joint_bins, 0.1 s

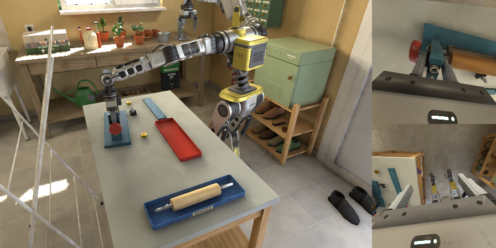R joints 126 3 -100 67 -54 96 -116, 436 31 412, 0 0 -100, 0 -100 0, 110. L joints 76 103 -106 40 115 -74 -1, 97 781 132, 0 0 -100, 91 -41 0, 36. Torso joints 432. Base. Camera -916 1178 720, 66 -55 -51, -64 -77 0

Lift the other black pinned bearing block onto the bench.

128 128 128 128 128 128 128 255 125 131 138 131 122 124 130 61 128 128 128 128
